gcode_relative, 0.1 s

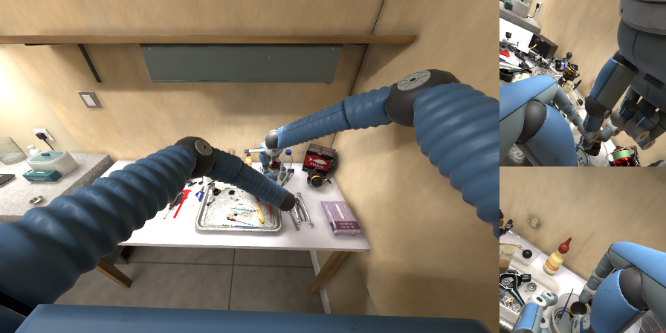R 863 -69 88, 7 -4 -100, 100 0 7, 13, tips 26 48 198, 28 102 200, 12 72 101, -18 69 90. L 839 -60 59, 86 -23 -46, -26 -97 0, 56, tips 27 -19 198, 27 -131 200, 11 -71 107, -18 -67 95. Camera 110 0 696, 78 2 -63, 3 -100 0

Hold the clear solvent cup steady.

T1 G91 G1 X0.3 Y-0.1 Z-2.2 A0.0 B0.0 C0.0 S0.0
T2 G91 G1 X0.0 Y0.0 Z0.0 A0.0 B0.0 C0.0 S41.0
T2 M100 (thumb) 1.1 -0.5 0.1
